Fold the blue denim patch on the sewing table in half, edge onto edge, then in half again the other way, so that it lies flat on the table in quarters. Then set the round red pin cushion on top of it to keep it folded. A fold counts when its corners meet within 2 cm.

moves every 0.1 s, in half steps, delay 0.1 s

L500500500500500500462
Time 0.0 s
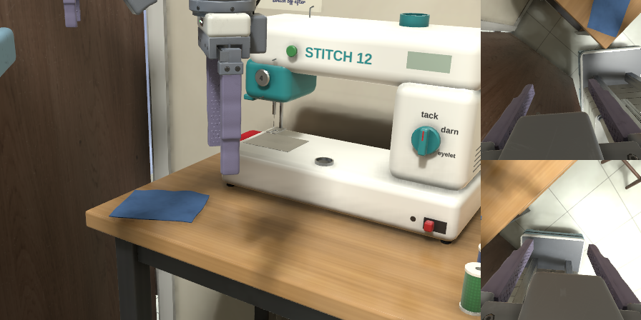C519 R496552397500600500519500402080e458431370 L431531504500600500519500402080e411420451

R500500500500474500500 L506508498500502500500
R500500500500432500500 L515520493500504500500
R500500500500394500500 L526536487500508500500
R500500500500372500500 L535548483500508500500
R500500500500362500500 L540556479500510500500
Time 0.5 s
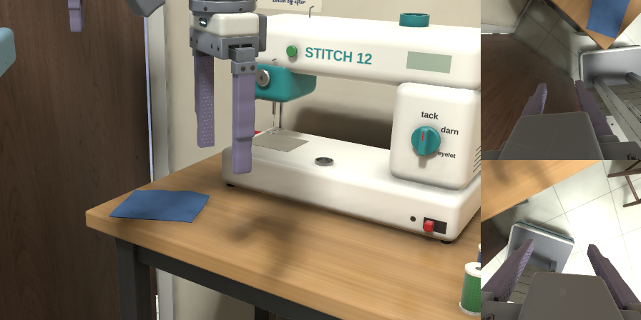C519 R496552397500600500559500419080e458431370 L434535502500600500516500401042e413421453

R500500500500358500500 L542560480500510500500
R500500500500358500500 L543562477500512500500
R500500500500358500500 L543562477500512500500
R500500500500358500500 L543562477500512500500
R500500500500358500462 L542560475500512500500
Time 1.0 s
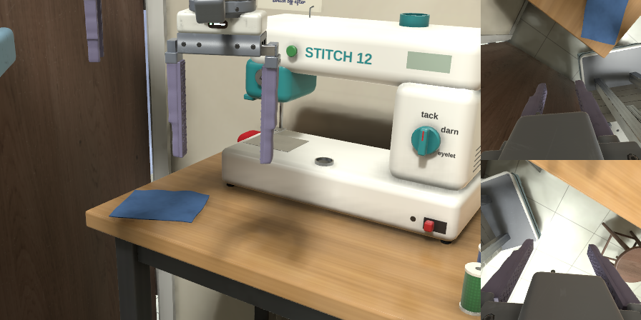C519 R496552397500600500600500500080e458431370 L442547498499600500509500400042e420424461

R496508518501378502500 L540562474499514498500
R492520545505410503500 L539562472500514497500
R485536578508438507500 L538562470500516497500
R478550606509452511500 L537562469502516499500
R476558622510456513500 L534560466500516500500
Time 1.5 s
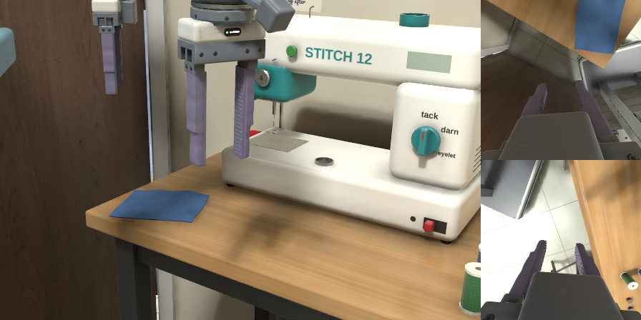C519 R495556406497600502581501558042e461435376 L450559493500600500499500400042e430429467

R474562632511456514500 L531562465500518500500
R473562635511456514500 L529560462500518500500
R472562633512458516500 L526560459500520500500
R473560625514456515500 L524560456500522500500
R475554611514454515500 L521560456500522500500
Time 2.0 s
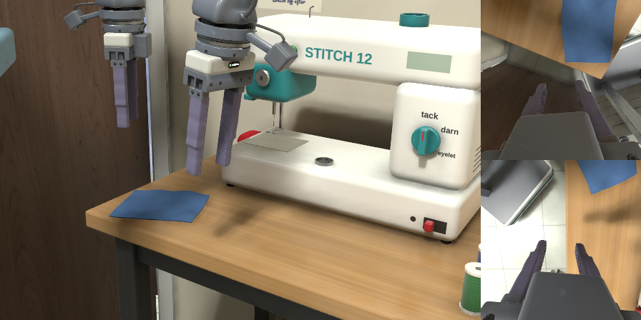C519 R490568431485599506561504579042e466450392 L455571486500600500487500401042e441436471

R478550601514456515500 L520560457499520498500
R478552598513462513500 L516558459499516498500
R476556600509468511500 L515558461
R473562602507476509500 L510556461500508500500
R470566602506480508500 L509556463
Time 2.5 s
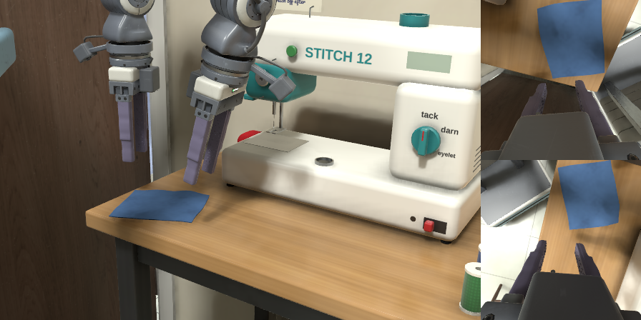C519 R485579451475597508538502592042e468467404 L459582478500600500477500403042e453446473

R469568600506482505500 L506554465500506500500
R472564588506484505500 L505550471
R475554572505486503500 L504542476500504500500
R483540549504490505500 L502530483
R489522529
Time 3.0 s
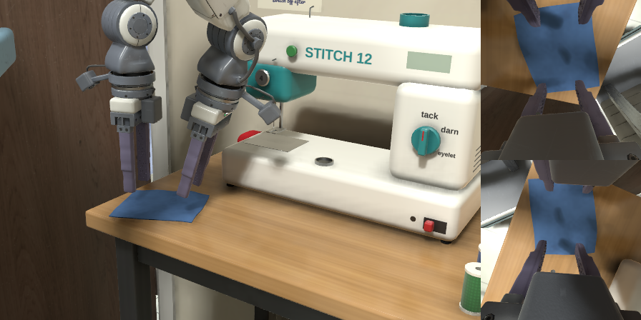C519 R480590467471595508528501596042e467486413 L460592472500600500474500404042e461454473

hold
hold
R498500501502500499500
hold
hold
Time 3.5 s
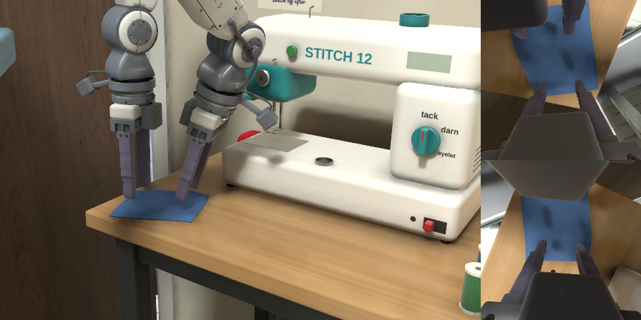C519 R479592469470595508527500596042e466488413 L460592472500600500473500404042e462455473

R500500500
hold
R502502499 L500502500
R502508499 L502506499500502500500
R502512499 L502512499
R502516499 L500514497
R500516497498502501500 L500514497499502498500
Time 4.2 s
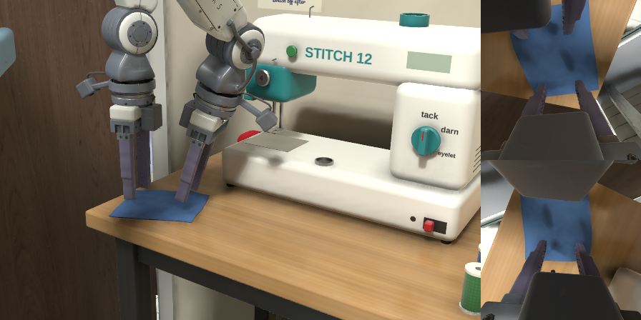C519 R479593469470595509527500596042e467489414 L460594471500600500473500404042e463457474

R500516497 L502514499
R500514497 L500516500
R500514500 L500516500
R500516500 L500516500
R500516500 L500516500
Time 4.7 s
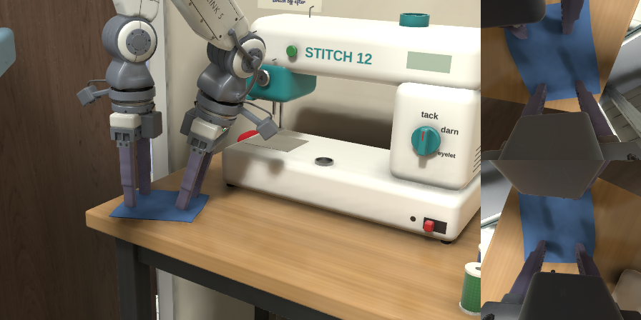C519 R480596469470595508528500596042e467492414 L460596471500600499472500404042e464460475

R500516500 L500516500
R500500500 L500500500
hold
hold
hold
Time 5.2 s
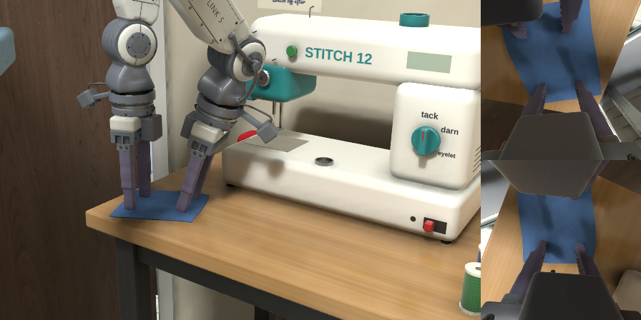C519 R480596469470595509528500596042e467492414 L460597471500600500472500404042e465460475

hold
hold
R499502498 L500502500
R499504498 L500504500
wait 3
R500504500502500499500 L501504502502500499500
R498506501502500499494 L501506502502500499494
R500506503
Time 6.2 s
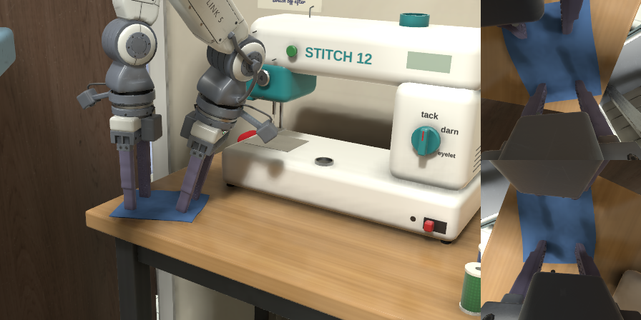C519 R480596469470595509528499596036e467491414 L460597471501600500472500404036e465460475

R500506503500500500495 L501506504500502500494
R501506504
R500506503500500500494 L502506506500500500495
R501506504
R500506503500500500495 L501506504502500499495
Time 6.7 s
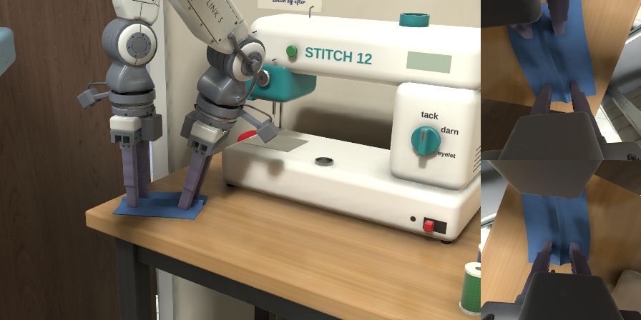C519 R480596469470595509528499596026e467492414 L460597472500600500472500404026e465460475

L502506506
R500506503500500500495 L501506504502500499495
L499506506
R500506503500500500495 L501506504500500500494
R499506506 L502506506
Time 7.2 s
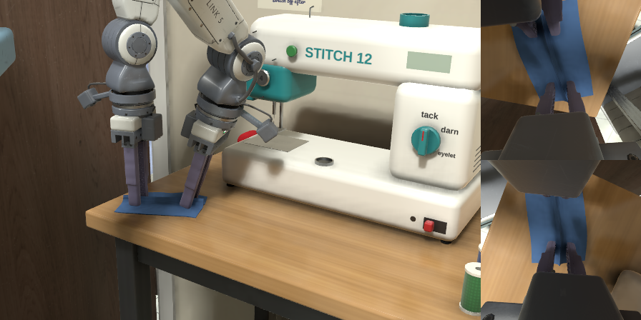C519 R480596470470595509528499596011e467493414 L460597472501600500472500404011e464460476

R499506506500500500496 L502506506500500500496
hold
R500506503500500500495 L501506504
R500506503 L501506504
L499504506
